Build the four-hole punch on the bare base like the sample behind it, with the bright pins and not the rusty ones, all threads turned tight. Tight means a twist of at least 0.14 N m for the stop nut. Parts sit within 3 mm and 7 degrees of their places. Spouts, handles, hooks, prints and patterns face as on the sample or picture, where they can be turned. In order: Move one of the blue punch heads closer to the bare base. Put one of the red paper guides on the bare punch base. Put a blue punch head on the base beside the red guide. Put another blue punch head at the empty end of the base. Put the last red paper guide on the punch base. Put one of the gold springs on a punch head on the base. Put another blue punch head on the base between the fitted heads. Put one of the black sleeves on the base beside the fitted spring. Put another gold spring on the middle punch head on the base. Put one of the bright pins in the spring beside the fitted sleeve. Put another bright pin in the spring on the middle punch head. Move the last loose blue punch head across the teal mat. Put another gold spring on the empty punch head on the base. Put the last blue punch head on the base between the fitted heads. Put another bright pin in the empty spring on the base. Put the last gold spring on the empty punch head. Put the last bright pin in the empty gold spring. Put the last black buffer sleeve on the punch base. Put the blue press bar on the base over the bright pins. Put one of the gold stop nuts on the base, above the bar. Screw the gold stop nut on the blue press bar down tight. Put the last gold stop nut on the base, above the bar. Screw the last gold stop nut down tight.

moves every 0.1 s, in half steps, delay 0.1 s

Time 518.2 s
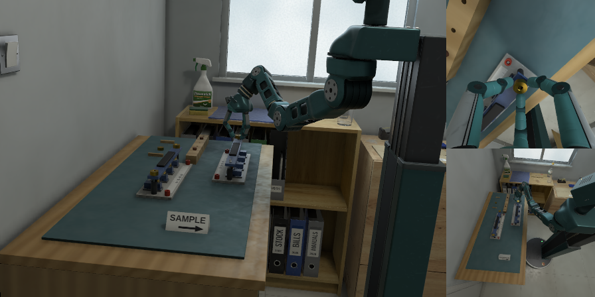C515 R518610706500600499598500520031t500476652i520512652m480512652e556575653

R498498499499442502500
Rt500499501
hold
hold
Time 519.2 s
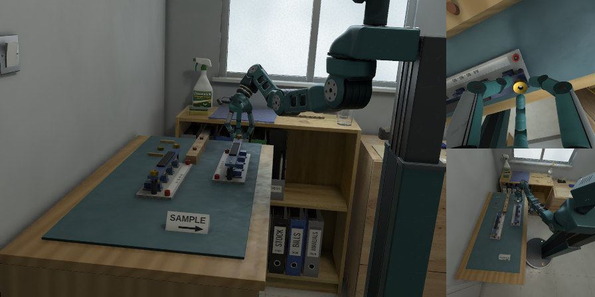C515 R518611706500600499586501551035t500474653i522513652m478513653e555568656

R500500500
Rt500504500i498499500m502499500
R500500500t500506500i496498500m504497500
R500502500t500506500
Rt500506500i496498500m505497500
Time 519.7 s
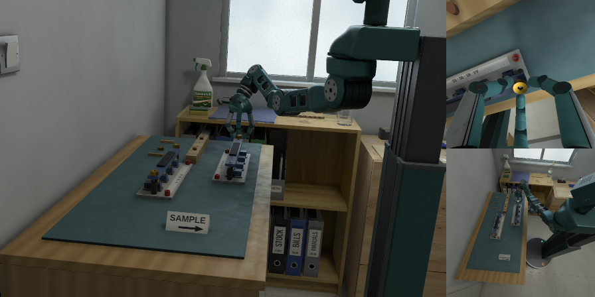C515 R518611706500600499586501551028t500478653i520511652m481511653e555568656

Rt500501500i496498500m504498500
Rt500503499i498499499m503499499
R502500501500506500500t500507497i494496497m507496496
R500502500500538500500t500511495i490494494m511494494
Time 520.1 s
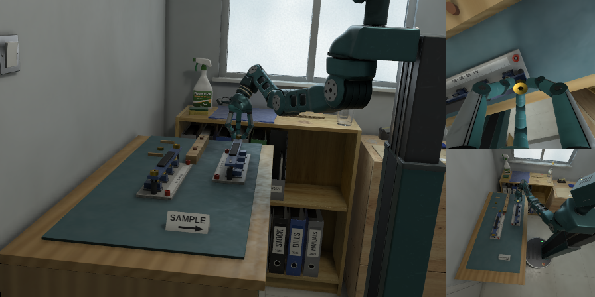C515 R518611706500600499586501551023t500480653i517510652m483510653e555569655

R500500500501576498500t500511495i489494494m511493494
R502500501501594498500
R500500500500596500500
R500500500500596500500
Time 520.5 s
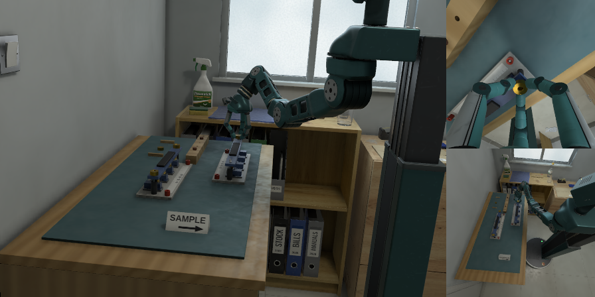C515 R518611706500600499600500499021t500481653i516509651m484509652e556582650

R500500500500596500500
R500500500501596498500
R500498500501590498500
R500498500500558500500
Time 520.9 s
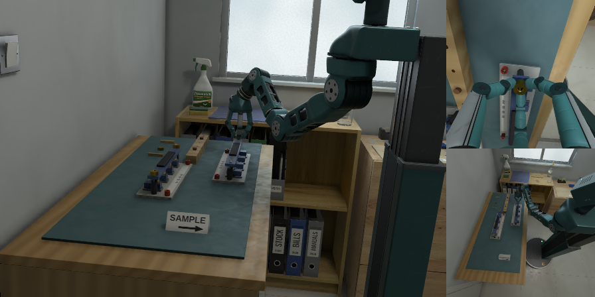C515 R518611706500600499581500441021t500481652i516509651m484509652e554589645

Rt500508496i493495497m509494495
Rt500507497i495496498m507495496
Rm507495496
Rt500505498i496497498m505496497
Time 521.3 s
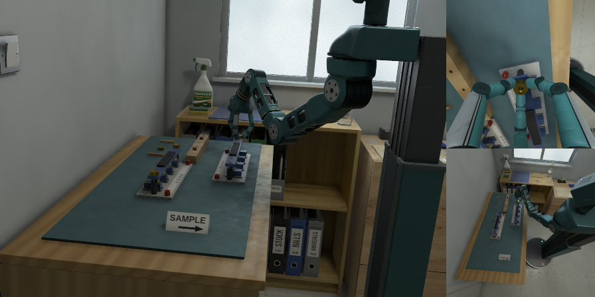C515 R518611706499600499563500423021t500481652i517510652m484509652e553590644

R502498501t500502499i498499499m502499499
R502498501500494500500t500499500i500500499m499500500
R502498501500460500500t500499500i501501500
R500498500500424500500t500498500i502501500m499501500
R500498500500406500500t500498500i502501500m499501500
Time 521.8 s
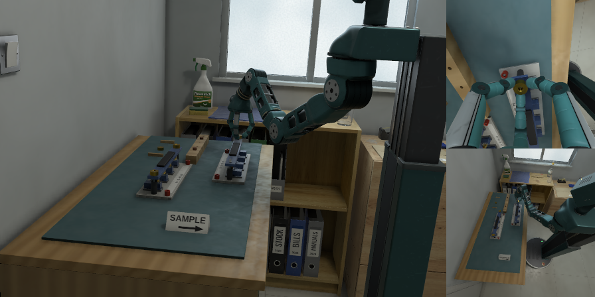C515 R518611706500600499577500437025t500479653i518510652m482510652e554588646

R502500501500402500500t500495500i504502500m496502500
R500500500499402502500
R500500500499402502500
R500500500501402503500i501501501
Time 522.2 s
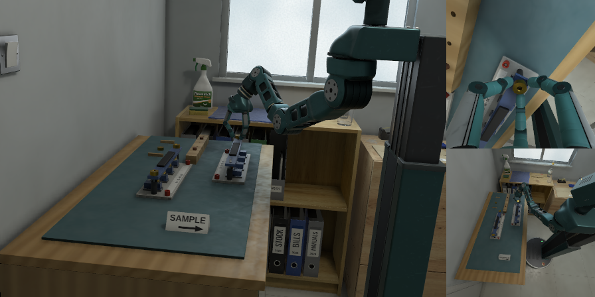C515 R518611706500600499600500504033t500475653i521512652m479512652e556578652

R500500500501410503500
R500498500499444502500
R498498499500478500500
hold
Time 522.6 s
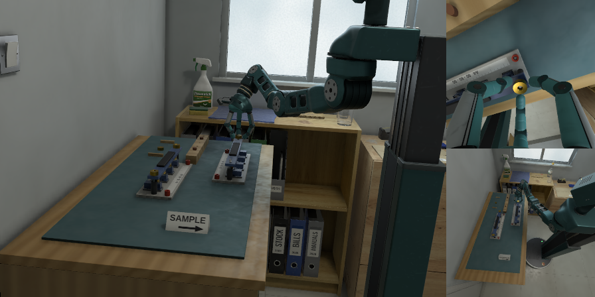C515 R518611706499600499585501553035t500474653i522513653m478513652e555567656

hold
R500502500t500503500i497498500m502499500
Rt500506500i495497500m504498500
R502502501
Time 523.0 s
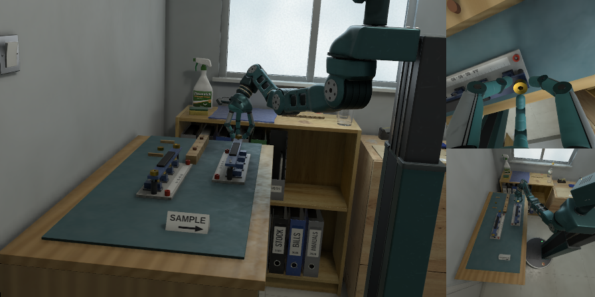C515 R518611706500600500584500554032t500476653i521512653m479512652e555568656

Rt500506500i495497500m504498500
Rt500502500m504498500
R500500500500508500500t500503498i497498498m503498498
R500500500500540500500t500507496i492495495m507496496
